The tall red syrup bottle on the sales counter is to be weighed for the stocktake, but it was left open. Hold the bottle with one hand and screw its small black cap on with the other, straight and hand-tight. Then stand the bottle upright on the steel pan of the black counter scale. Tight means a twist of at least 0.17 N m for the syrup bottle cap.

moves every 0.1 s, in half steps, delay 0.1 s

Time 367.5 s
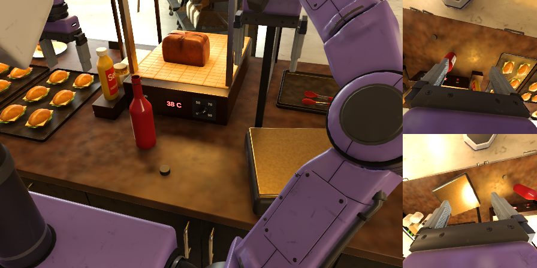C539 R530571386500600500404500528094e545549311 L411596437500600500404500528094e377545360

hold
R493506505502496499500 L502502499
R486516514504488498500 L506506498500502500495
R471534529510478498500 L510510498500504500500
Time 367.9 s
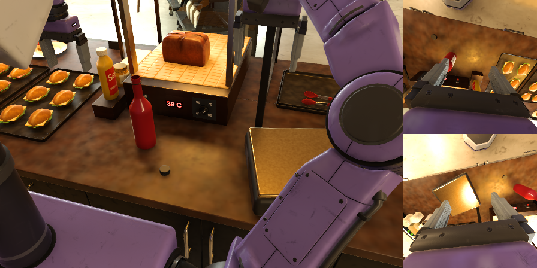C539 R529571386500600500404500527094e546550311 L411597437500600500404500528094e377545360

R458552545514468498500 L514516498500506500494
R445566557519460499500 L518520497500506500500
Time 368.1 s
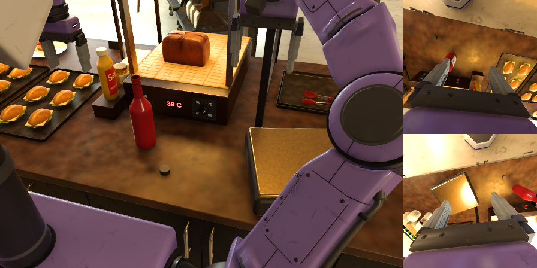C539 R527574388501600503402500521094e547551313 L412597436500600500404500529087e377545360

R440574564520456501500 L521522498500506500500
R436576565522454500500 L520522496500506500500
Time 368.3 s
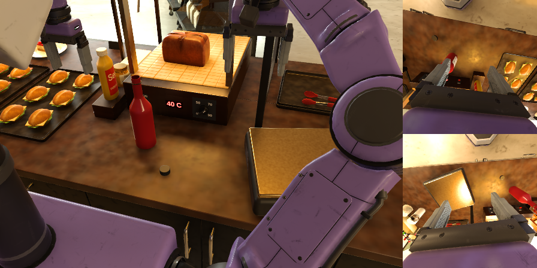C539 R523579393501600507401500511094e549554315 L414599436500600500405500530087e378545360

R432578567522454502500 L520520496500506500496
R428580568525454503500 L520520496500508500500
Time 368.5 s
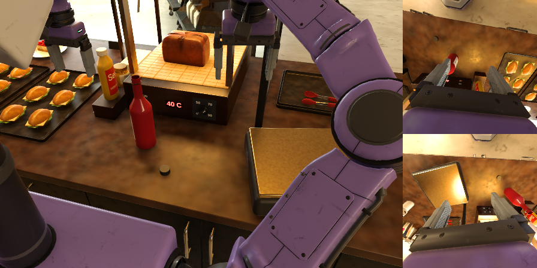C539 R519585398500599513400500498094e550557318 L415601436500600500405500532083e378546361

R427582569526454505500 L520520496
R426582571526454506500 L520522496500508500500
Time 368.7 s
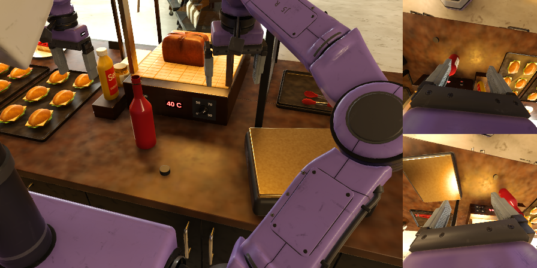C539 R513591403498598518401500486094e551560322 L417602435500600500406500534083e379546361

R424584572525456509500 L520522496500506500495
R422584573526456511500 L522522495500508500500
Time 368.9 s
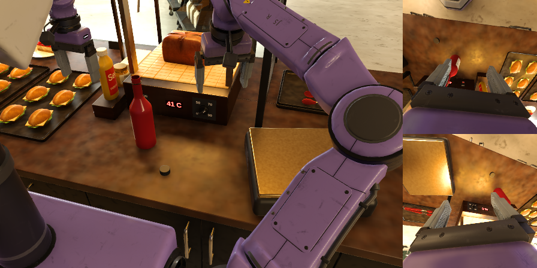C539 R508597409494597524403501474094e552564325 L418604435500600500406500535078e379546361

R420586574527458513500 L522522495
R418586575528458515500 L520522496500506500500
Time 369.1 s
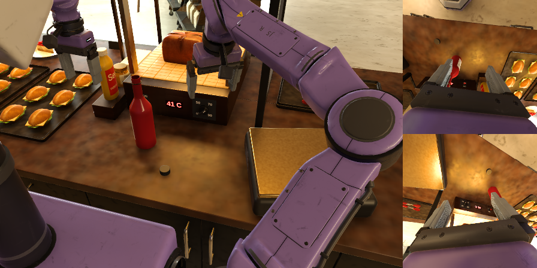C539 R502604415489595529407500463094e552568329 L420606435500600500407500537078e380546362

R416586575528458517500 L520522496500506500496
R416586575529460518500 L520522496500508500500
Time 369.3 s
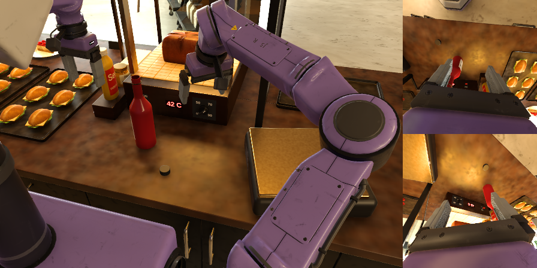C539 R496610421482592534412500453094e552572334 L421607434500600500408500538074e380546362

R414584574530462520500 L521522498500508500500
R414584574529464523500 L521522498500508500500
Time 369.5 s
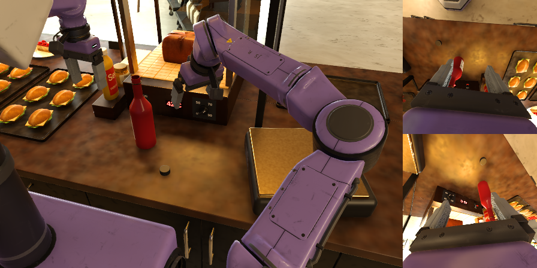C539 R489617427474589538417500444094e551578338 L423609434500600500408500540074e381546362

R413582572530464527500 L522522495500506500495
R413580572529466529500 L522522495500506500500
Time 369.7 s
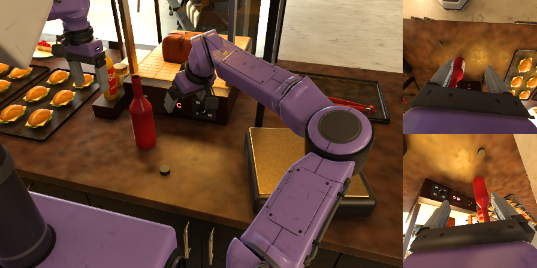C539 R483623432465584542423500436094e550584342 L425611434500600500409500542069e382547363

R414576570530470531500 L520522496500506500500
R416570569531474533500 L520522496499508498500
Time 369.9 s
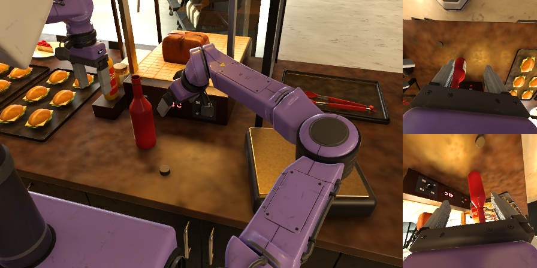C539 R476629438455578544429499429094e548592346 L426613434499600500410500544069e382547363

R420566563531478535500 L520520496499508498496
R430556557530482535500 L518518497
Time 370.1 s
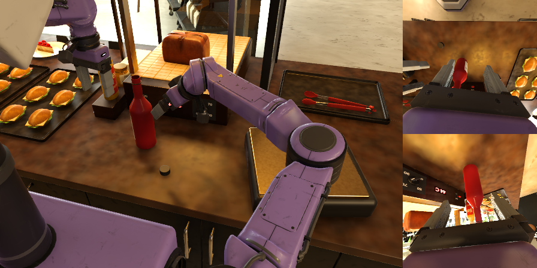C539 R470635443446570546435499424094e546599349 L428614433500600500411500545065e383547364

R441544546526486532500 L516516498500506500497
R457530533521492526500 L514514497
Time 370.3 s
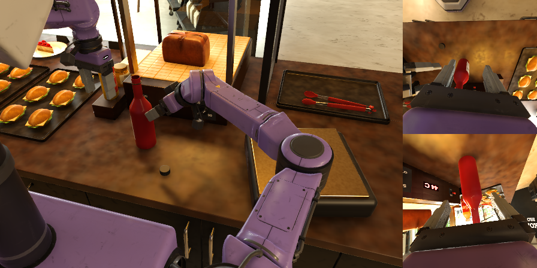C539 R464639448437561548439500421094e543607351 L429616433500600500412500547062e383548364

R470518523515496520500 L511510495
R482510514510498513500 L507506497
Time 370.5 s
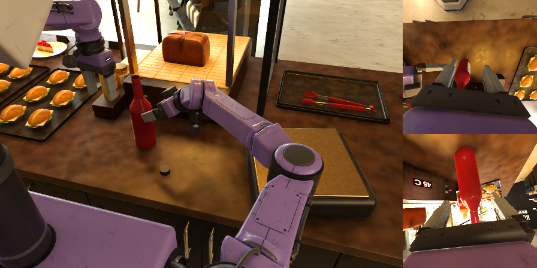C539 R461641451432554550441500419094e541612351 L430617433500600500412500548062e384548365

hold
hold
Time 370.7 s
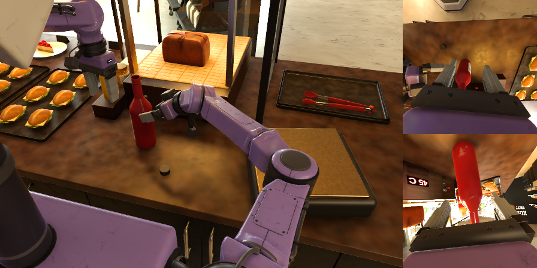C539 R459642452430550551441500419094e541614352 L431617433500600500412500548062e384548365

hold
hold
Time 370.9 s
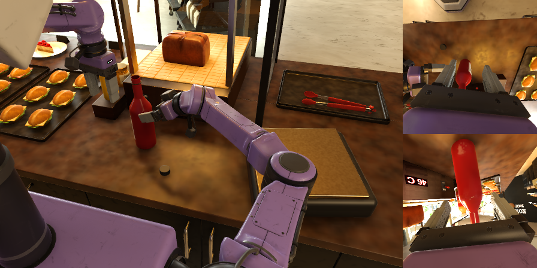C539 R459642452429549551441500419094e541615352 L431617433500600500412500548062e384548365

R494504502
R467520520
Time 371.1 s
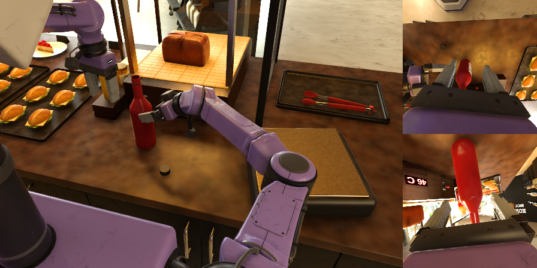C539 R459642452429549551441500419094e541615352 L431617433500600500412500548062e384548365

R439538540
R417552556
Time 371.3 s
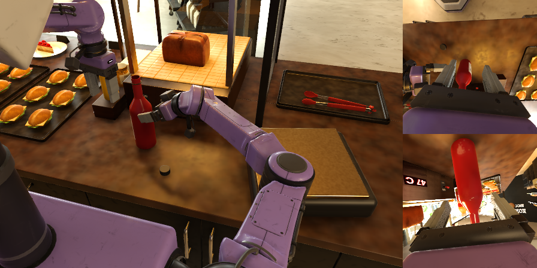C539 R456644454429549551441500419094e536616354 L431617433500600500412500548062e384548365

R414554559
R429546548
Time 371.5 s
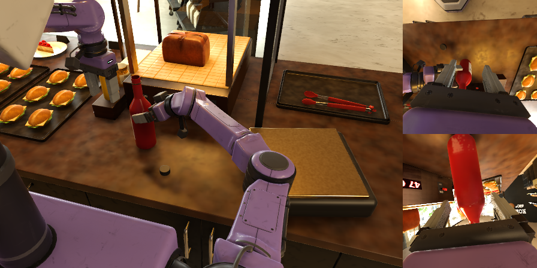C539 R449649459429549550442499419094e527618357 L431617433500600500412500548062e384548365

R449532534
R471520518
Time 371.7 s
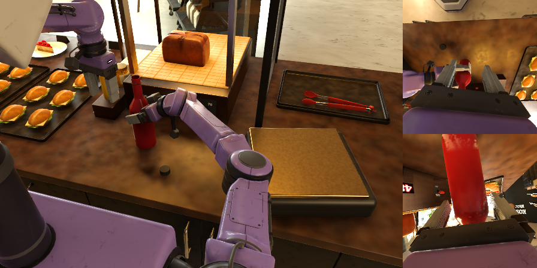C539 R444652463429549550442499419094e519619359 L431618433500600500412500548062e384548365

R485510511
hold
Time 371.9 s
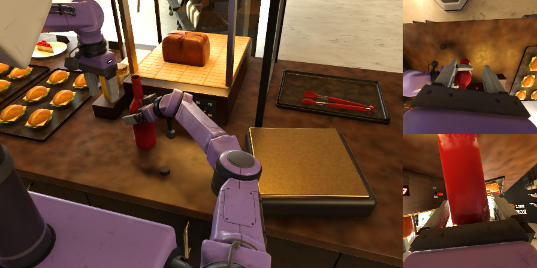C539 R443653463429549551442500419094e515620359 L431617433500600500412500548062e384548365

R497502503
hold
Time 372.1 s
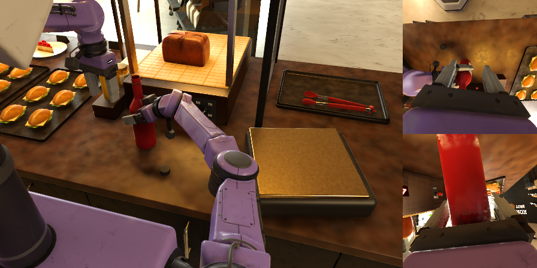C539 R442653464429549551441500419094e515620359 L431617433500600500412500548062e384548365

R500500500500500500460
R500500500500500500460
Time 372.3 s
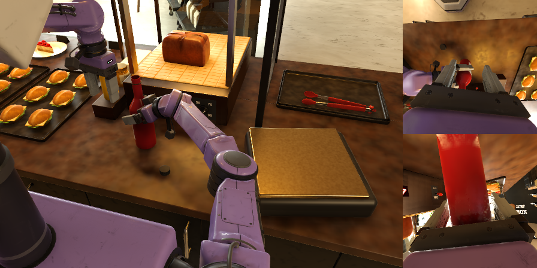C539 R442653464429549551441500419077e514620359 L431618433500600500412500548062e384548365

R500500500500500500460
R500500500500500500490
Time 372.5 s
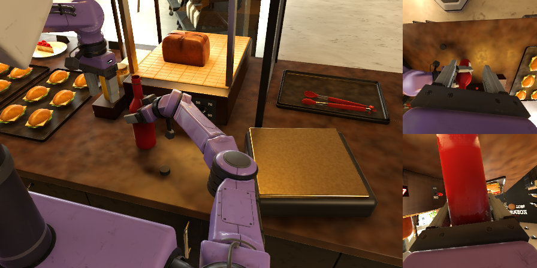C539 R442653464429549551441500419077e514620359 L431617433500600500412500548062e384548365

R499500498500500500490
R499500498500500500490
hold
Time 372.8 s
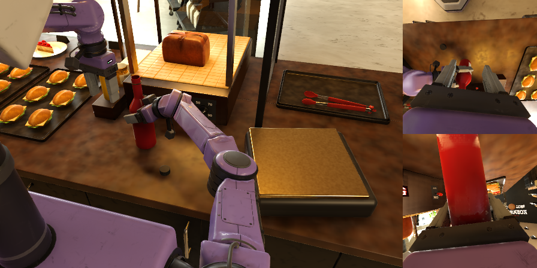C539 R442653464429549551441500419078e514620359 L431617433500600500412500548062e384548365

hold
hold
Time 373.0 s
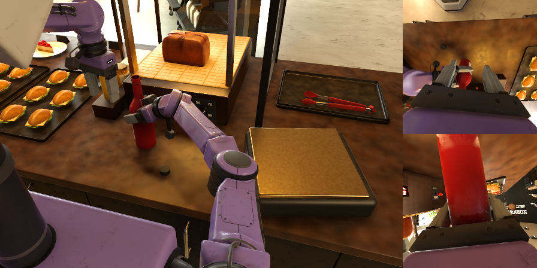C539 R442653464429549551441500419078e515620359 L431618433500600500412500548062e384548365

hold
R506484498500496500500
R517468493500494500500
R541454485500490500500
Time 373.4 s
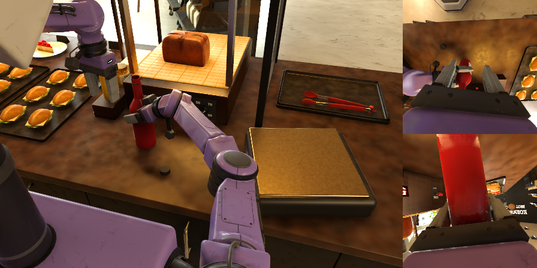C539 R442653464429549550442500419078e515620359 L431618433500600500412500548062e384548365

R568442476503488501500 L503500497
R594444466503486501500 L514512492502502499500
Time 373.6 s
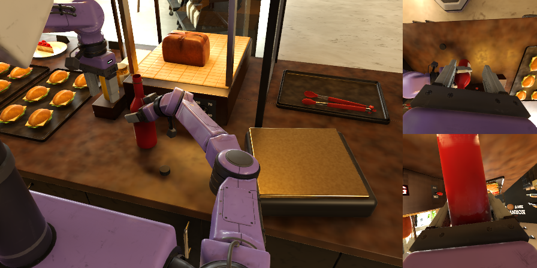C539 R445651463428550548444499417078e520618359 L431618434500600499412500548062e384548365

R607454461503488501500 L530530488
R612464461501488502500 L552556485e525512518
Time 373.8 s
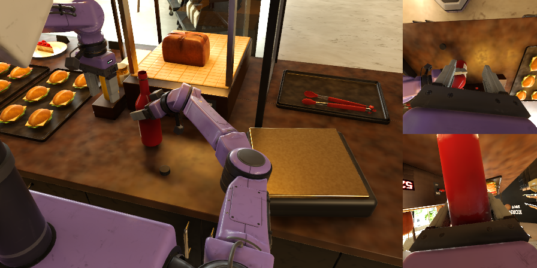C539 R452647460426549546447500415078e527618357 L432619433500600500413500549062e385548365

R612474461501490502500 L569576485500502500500
R612482463501490502500 L581592482500502500500
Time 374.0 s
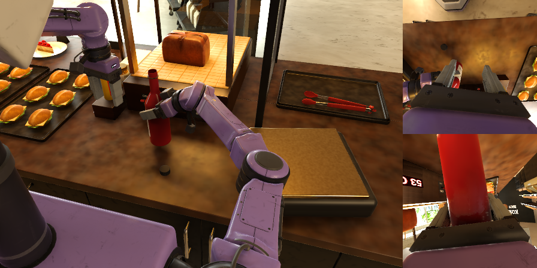C539 R461645457425549544449500414078e534618354 L436623432500600500413500549062e387549367

R612486463500490500500 L585598480500504500500
R614488462 L587600480
